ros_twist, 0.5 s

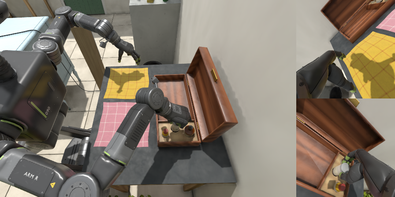R 622 -70 100, 3 -2 -100, 100 0 3, 29, tips 16 24 125, 25 67 125, 7 68 125, -10 43 56, -22 42 51. L 385 357 78, 0 0 -100, -99 17 0, 96, tips 15 12 123, 24 -105 124, 6 -106 125, -10 -40 66, -22 -39 59. Base. Camera 518 -359 670, -2 59 -81, 100 -1 -4

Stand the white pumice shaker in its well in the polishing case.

right_twist: {linear: {x: 0.001, y: 0.000, z: -0.051}, angular: {x: 0.00, y: 0.00, z: 0.00}}
right_gripper: {position: 0.014}
right_thumb: {thumb_x: 0.000, thumb_y: 0.000, thumb_z: 0.000}
right_index: {index_x: 0.000, index_y: 0.000, index_z: 0.000}
right_middle: {middle_x: 0.000, middle_y: 0.000, middle_z: 0.000}
right_ring: {ring_x: 0.000, ring_y: 0.000, ring_z: 0.000}
right_little: {little_x: 0.000, little_y: 0.000, little_z: 0.000}
left_twist: {linear: {x: 0.000, y: 0.000, z: 0.000}, angular: {x: 0.00, y: 0.00, z: 0.00}}
left_gripper: {position: 0.096}
left_thumb: {thumb_x: 0.000, thumb_y: 0.000, thumb_z: 0.000}
left_index: {index_x: 0.000, index_y: 0.000, index_z: 0.000}
left_middle: {middle_x: 0.000, middle_y: 0.000, middle_z: 0.000}
left_ring: {ring_x: 0.000, ring_y: 0.000, ring_z: 0.000}
left_little: {little_x: 0.000, little_y: 0.000, little_z: 0.000}
cmd_vel: {linear: {x: 0.000, y: 0.000}, angular: {z: 0.000}}
